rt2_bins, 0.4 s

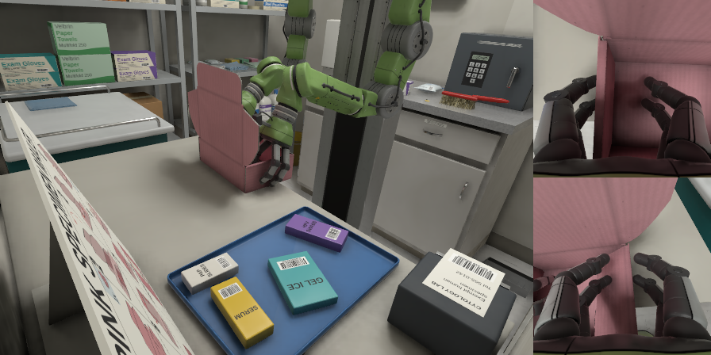R 497 -53 956, 79 1 -62, -6 -99 -10, 33, tips 19 -24 147, 18 24 147, -18 24 147, -18 -24 147. L 499 145 908, 48 2 -88, -1 -100 -3, 60, tips 18 38 146, 18 -38 146, -18 -38 147, -18 38 146. Base. Camera 968 709 1279, -59 -67 -46, -77 64 5

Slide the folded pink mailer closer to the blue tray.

0 121 125 111 92 179 129 193 129 129 128 128 126 128 128 127 129 128 128 128 128 128 128 128 128 128 134 128 128 128 128 128 128 128 128 128 128 128 128 128 128 128
